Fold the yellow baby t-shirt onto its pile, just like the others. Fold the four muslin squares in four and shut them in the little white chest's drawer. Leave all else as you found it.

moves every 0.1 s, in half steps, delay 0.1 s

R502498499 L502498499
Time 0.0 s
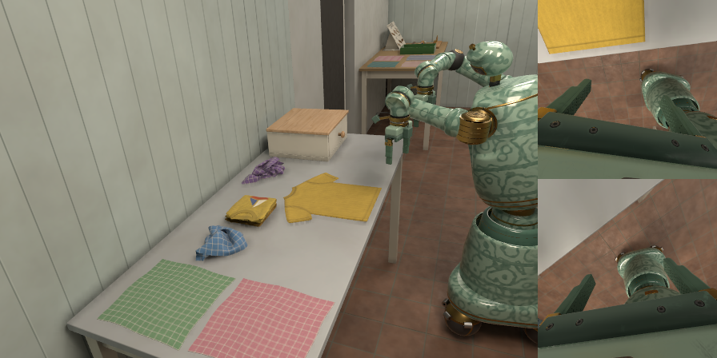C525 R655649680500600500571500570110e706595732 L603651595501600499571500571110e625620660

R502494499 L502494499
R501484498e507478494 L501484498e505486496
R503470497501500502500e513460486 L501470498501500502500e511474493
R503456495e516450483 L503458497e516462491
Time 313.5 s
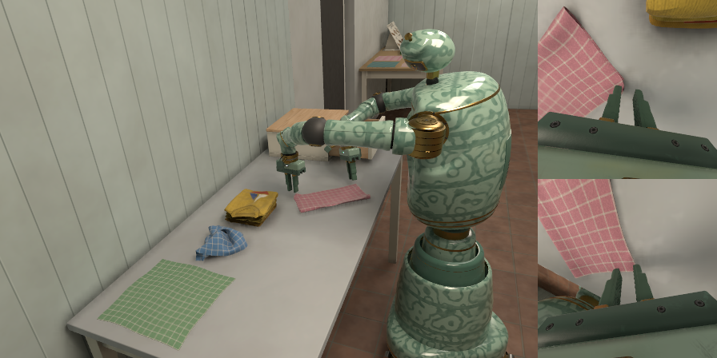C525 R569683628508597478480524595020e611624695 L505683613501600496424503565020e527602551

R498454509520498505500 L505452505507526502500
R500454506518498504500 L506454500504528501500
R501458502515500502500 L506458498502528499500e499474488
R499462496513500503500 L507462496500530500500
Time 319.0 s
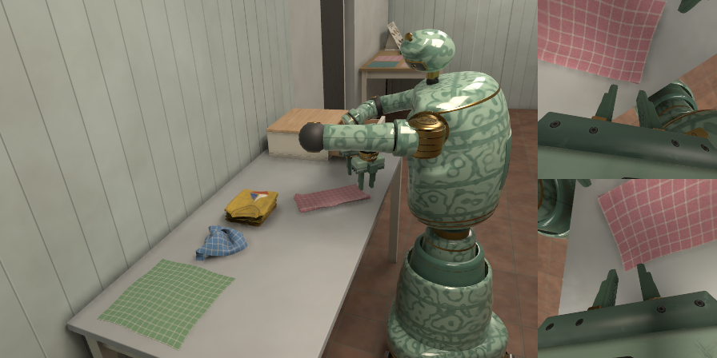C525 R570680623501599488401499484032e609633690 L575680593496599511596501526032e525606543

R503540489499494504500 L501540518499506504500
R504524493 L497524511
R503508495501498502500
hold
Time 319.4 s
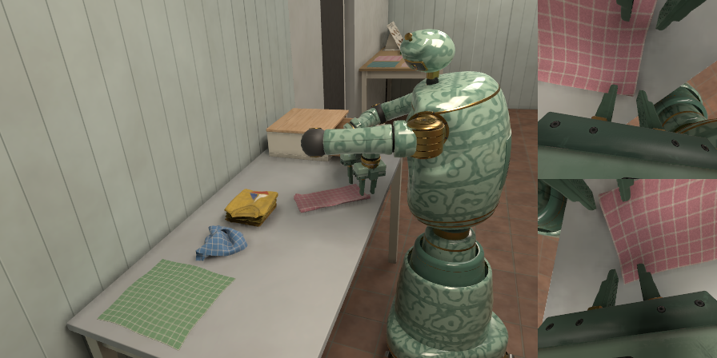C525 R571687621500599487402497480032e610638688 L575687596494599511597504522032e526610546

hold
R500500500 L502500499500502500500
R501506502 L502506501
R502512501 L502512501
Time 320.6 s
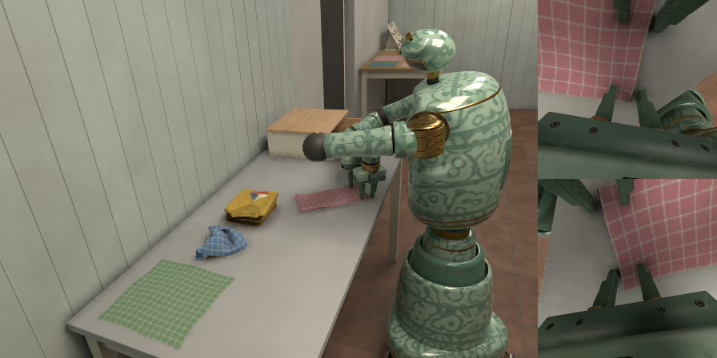C525 R571691621498599487402496480032e613641688 L576692597494599511598504521032e526614547

hold
R502504499
L500502500
R502504499499500498495 L500502500500500500495
R500504500 L498502499
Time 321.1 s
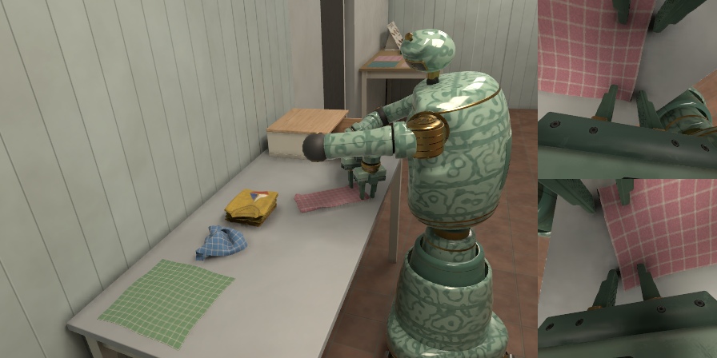C525 R571691621498599487402496480032e612641688 L576692597494599511598504520032e526614547

R496504499499500498494 L496502499500500500492
R496504499 L494504500
R496504499502500499495 L493504498499500498495
R493504498 L493502498
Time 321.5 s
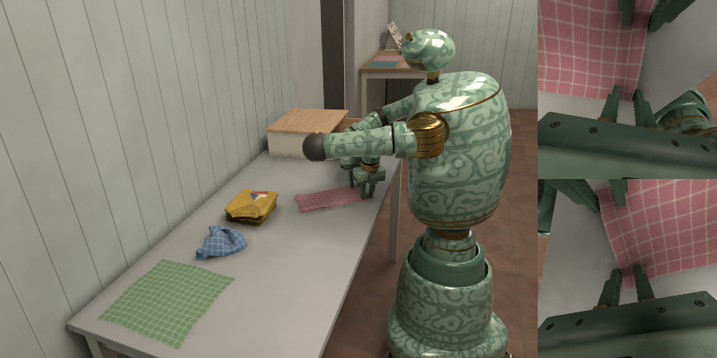C525 R570691621499599487402496480017e612641688 L575692597493599511598504520018e526614546

R493504498500500500496 L493504498502500499495
L494504500
R496504499499500498493 L494504500500498500494
R496504499499500498493 L496504499500498500494
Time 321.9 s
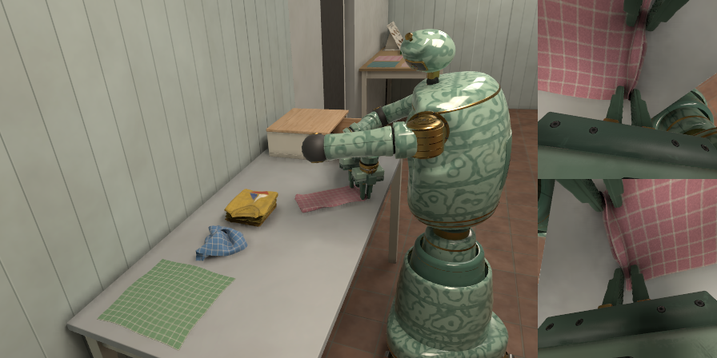C525 R569691621498599487402496480005e611641687 L574692597494599512598504520005e526614545

L498504499499500498495
L499504498
hold
R500504500500500500490
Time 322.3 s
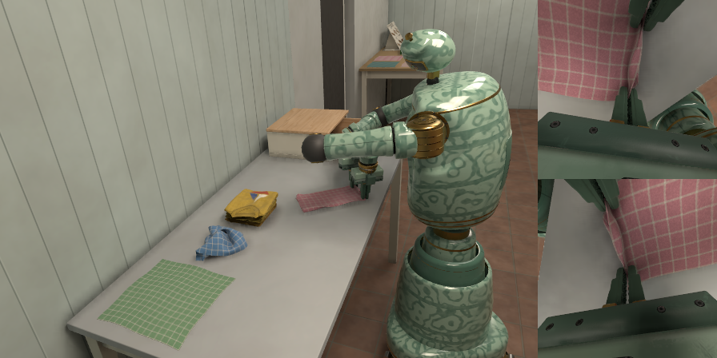C525 R569691621499599487402496480005e611641687 L573692597494599512598503521003e526614544

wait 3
R500506500
hold
hold
R496488499501500498500 L497486497499500498500
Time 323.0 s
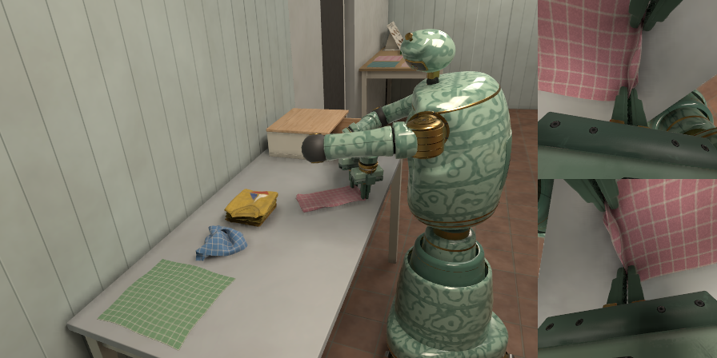C525 R569691621499599487402496480004e611641687 L573692597494599512598503521003e526614544

R491472498503498495500 L493468496499500496500
R487458497503498495500 L490456494
R487454497503500495500 L490452494499502498500
R484450496501502498500 L486450493499502498500
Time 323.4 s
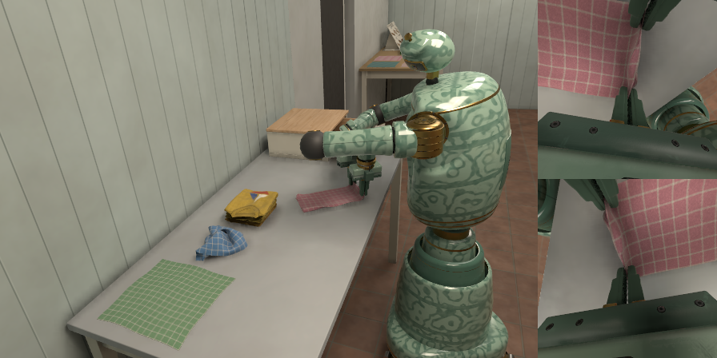C525 R567685620502599488402499479004e606635687 L572685596496599512598501521003e524607541

R482448495501504498500 L483450492499504498500
R480446495502504499500 L481448493
R480444495502504499500 L479444491500504500500
R479442493500506500500 L475442490500506500500
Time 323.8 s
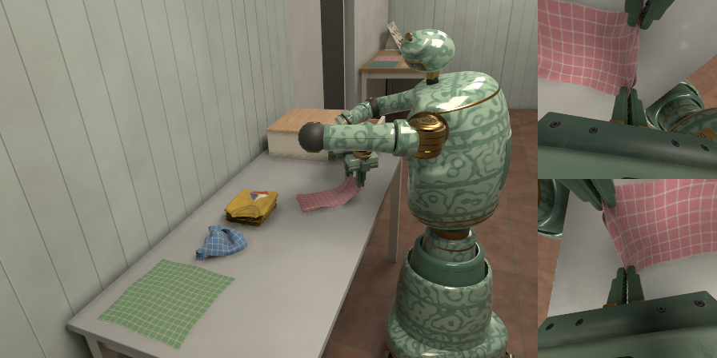C525 R563674619503599488402500482004e600626686 L568674595498599512598500518003e523599535

R477440492500506500500 L473442491498506501500
R477438492500508500500e478456489 L470440489498508501500
R479438493500514500500e480454489 L468438490500514500500
R481438491500520500500e483450490 L464438491500520500500
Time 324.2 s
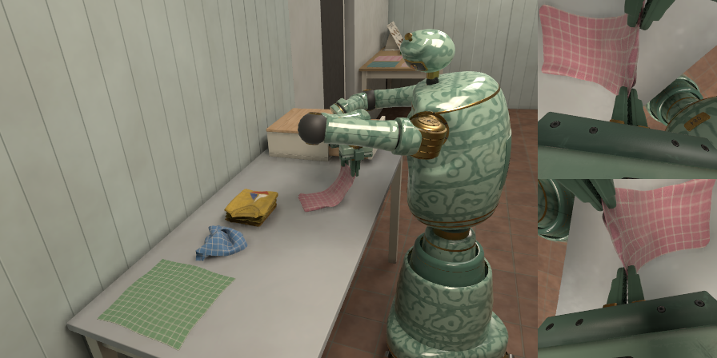C525 R558662617502599488401500487004e596616684 L562661593498599512599500513003e524590527

R480438489502526499500e485446490 L462440490498526501500
R481438491500528500500 L458440489498528501500
R482438488500530500500 L456438489500530500500
R482440488500532500500 L454438490500532500500
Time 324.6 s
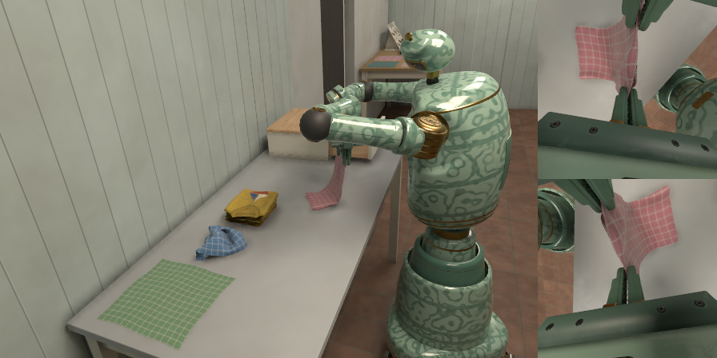C525 R553647615499599488400500509004e593604681 L552646591501599512600500491003e525586517

R484440488500532500500 L452440490501532502500
R488446487500534500500 L455446494499534502500
R490450486500534500500 L458452497498534501500
R491456484498534501500 L463458500500534500500
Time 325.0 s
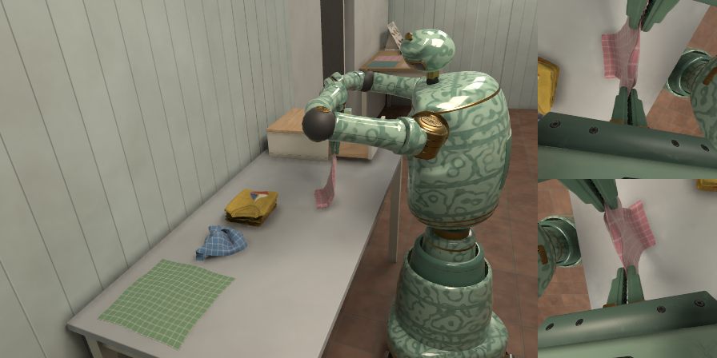C525 R550635612496599489405500533004e591592678 L542635590504599511594500467003e526583513

R493460483499536502500 L465460501500536500500
R496464485499536502500 L468464503501536502500
R496466486498534501500 L469466502501534502500
R496470486498534501500 L471470502500534500500
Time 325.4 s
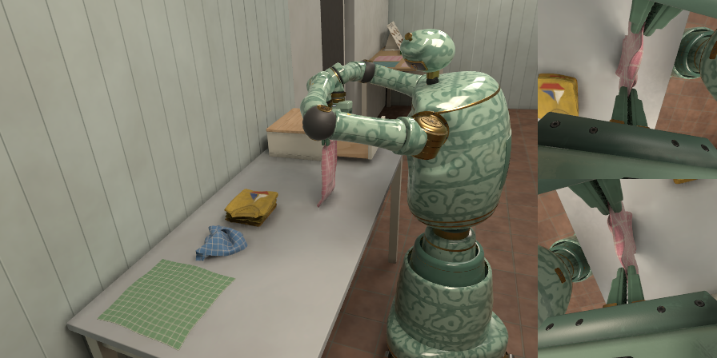C525 R549628610492599489415499553004e592583675 L536628590506599510585500447003e526583513

R498472484498534501500 L474472503498534501500
R498474486498532501500 L476476504498534501500
R499478488498532501500 L478476504501532502500
R499482488499532502500 L483480505500532500500
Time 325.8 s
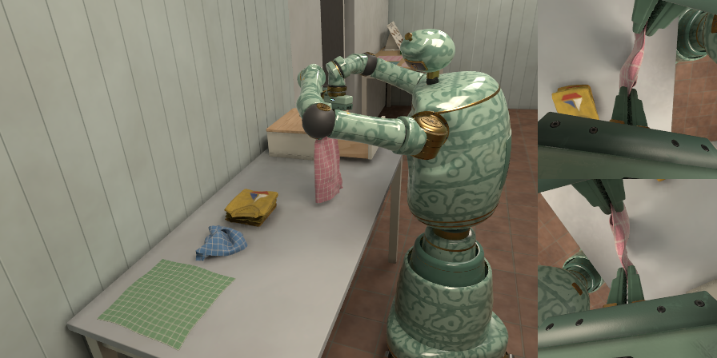C525 R548623607490599490431500572004e593576672 L530622590509599508569499428003e526583516

R498484486499532502500 L486484504500530500500
R501484487499530502500e502478485 L487486506500530500500
R503486487498528501500e503482489 L489486507500528500500
R503488487498528501500 L492488508500528500500
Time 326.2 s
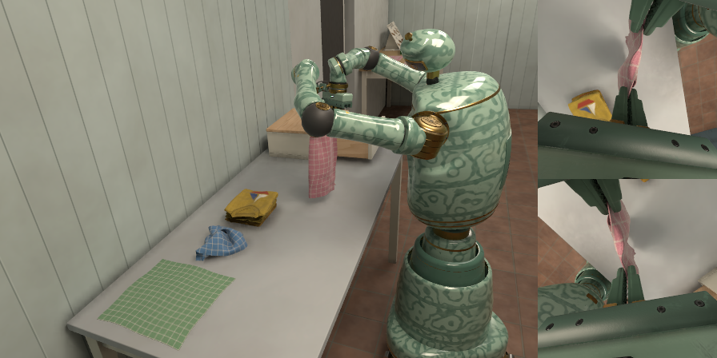C525 R548619604486599492449499586004e593571669 L527619592511599506551500414003e526583519

R503490489499526502500 L494488508501526502500
R505490488501524502500 L494490508501524502500
R505492488501524502500 L496492507500524500500
R503492489499524502500 L498494507500524500500
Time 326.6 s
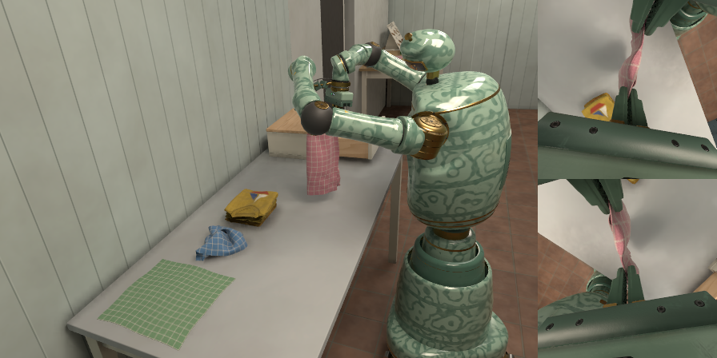C525 R548617601484599495466499594004e594566666 L525617593511599504534500406003e525583523

R505494488499522502500 L498494509500522500500
R506496490500520500500 L500494508500520500500
R504496493500518500500 L500496508500518500500
R503498495
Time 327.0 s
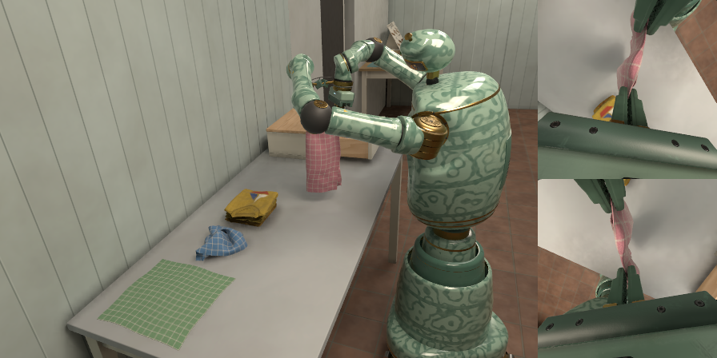C525 R549616599482598497482499598004e595563663 L525616595512599502517500402003e525583526

R503500497498504501500 L501500502500504500500
R502500499
hold
hold
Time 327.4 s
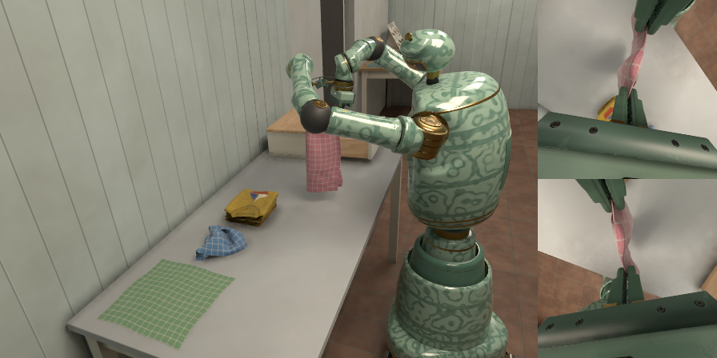C525 R549616599481598497484500599004e596562663 L525616596512599502516500401003e525583526

hold
hold
hold
hold
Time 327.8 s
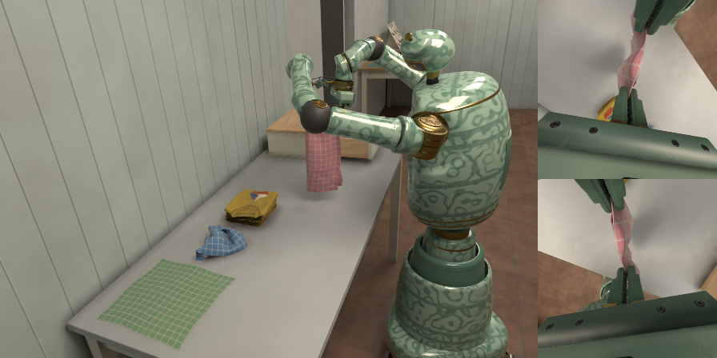C525 R549616599481598497484500599004e596562663 L525616596512599502516500401003e525583526

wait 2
R502494499 L502494499
R504480499502500501500e509476494 L503480497e508476498
R505464496e515456488 L503462497501500502500e515452496
R505450496e519444487 L506448498e520438497
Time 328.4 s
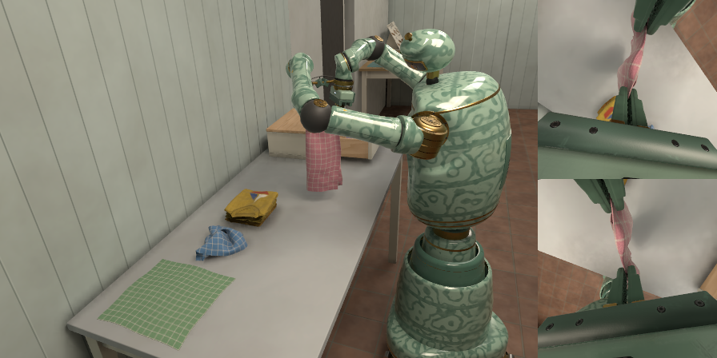C525 R549614599481598498484499599004e597558662 L525613595512599502516500401003e527578526

R506444498e520444488 L504444499e521436501
R500446500e518448491 L500446500e519442501
R500454500e512456492 L500454500e515450502
R500458500e511458493 L500458500e513454503
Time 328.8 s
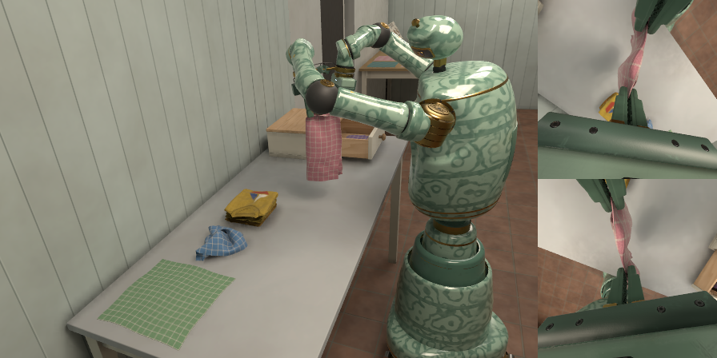C525 R549602599481598498484499599004e601547659 L525602595511599502516500401003e531566526

R500458500e511458495 L500458500e514454505
R500460500e509462495 L501460502e512458505
R498466501e505466496 L499466502e509462504
R499480502e502476499 L498482501e507474502
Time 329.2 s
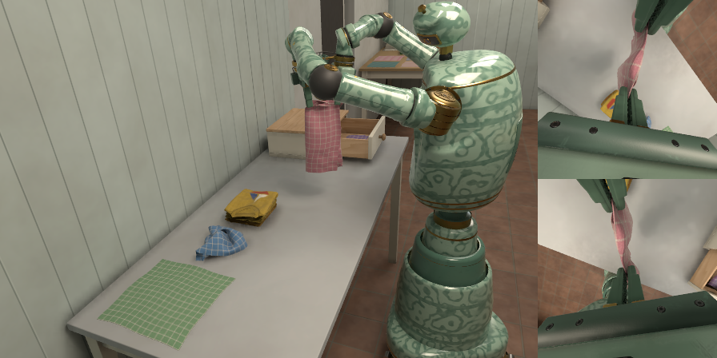C525 R549594599481598498484499599004e602539658 L525593595511599502516500401003e533557526

R500494500e500490500 Le502490501
R500502500
hold
hold
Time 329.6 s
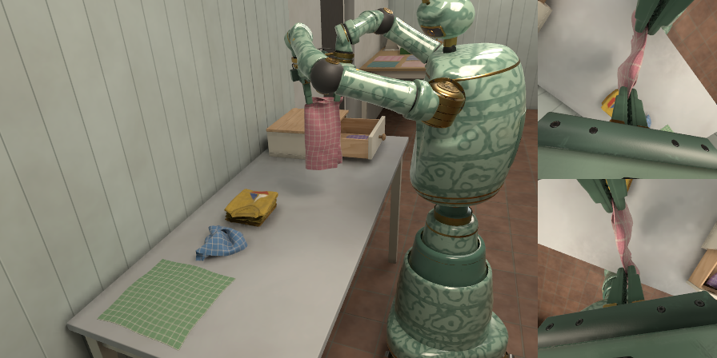C525 R549593599481598498484499599004e602538658 L525592595511599502516500401003e534556526

hold
hold
R502498499
hold
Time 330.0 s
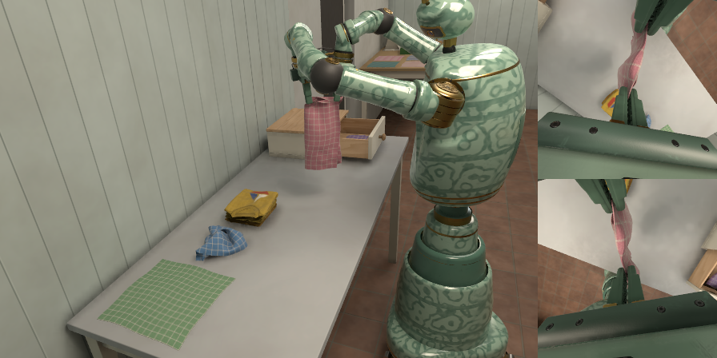C525 R549593599481598498484499599004e602538658 L525592595511599502516500401003e534555526

hold
hold
hold
B500499499
L500500500498500499500 B502496492
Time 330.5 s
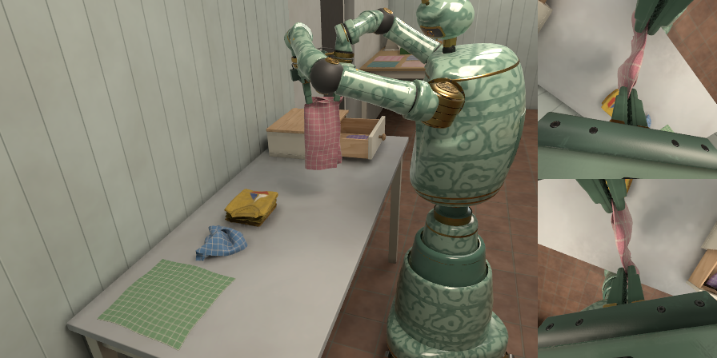C525 R549593599481598498484499599004e603537658 L525592596511599502516500401003e534555526

B506491480
R501498504498500499500 B510485466
B512479453
R502500506 B515474442
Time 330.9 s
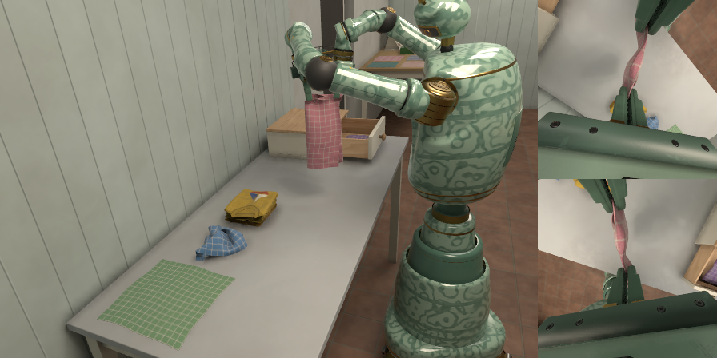C525 R552593618482598499495500600004e610538669 L528592617512599500505499400003e530555544

B517470434
L504496501 B519466428
L502498501 B519464424
B519464422
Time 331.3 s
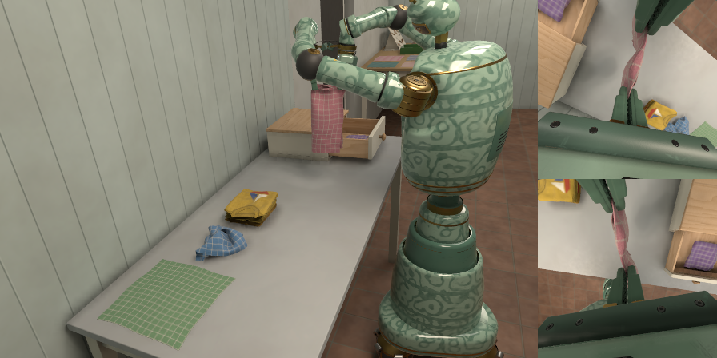C525 R565593654482598503516500599004e632538690 L541592658512599497484499401003e528555584

B519465423
B519467428
B517471436
L499498498502500499500 B514475445
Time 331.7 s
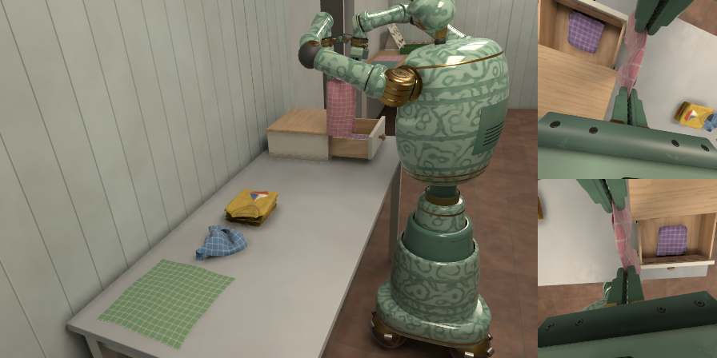C525 R582593682482598506534500594004e658538707 L559592690511599495466499406003e533555625

B511480456
L500498494 B509485468
B505492482
hold
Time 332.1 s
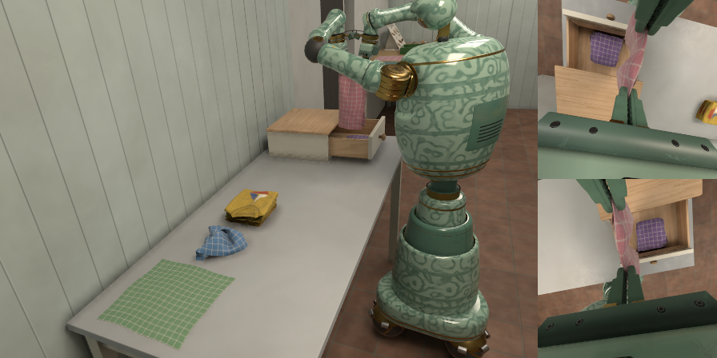C525 R594593695483598508543500590004e671538713 L572592706510599494457499410003e539555644

hold
R498498494502502499500
hold
hold
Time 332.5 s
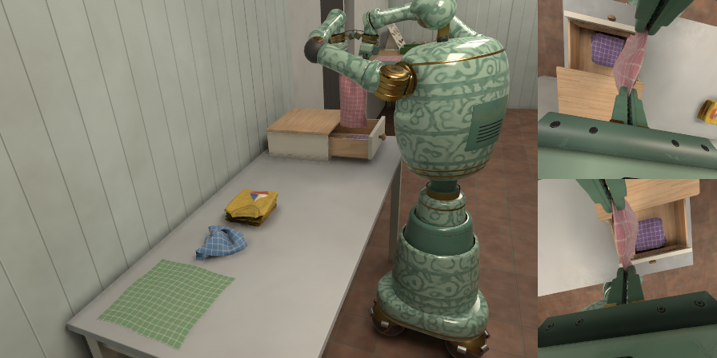C525 R593593694483598509544499590004e671537712 L571592705511599495457500410003e539555644

hold
hold
hold
hold
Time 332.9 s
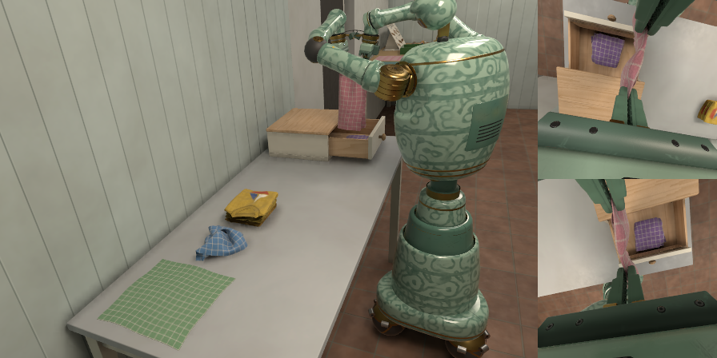C525 R593593694483598509544499590004e671538712 L572592705511599495457500410003e539555644

hold
hold
hold
hold
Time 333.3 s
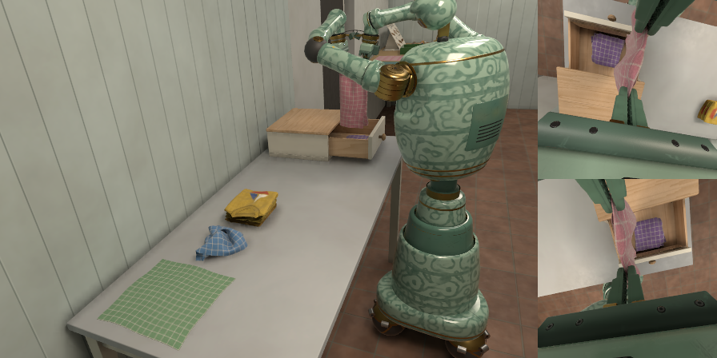C525 R593593694483598509544499590004e671538712 L572592705511599495457500410003e539555644

hold
hold
hold
hold
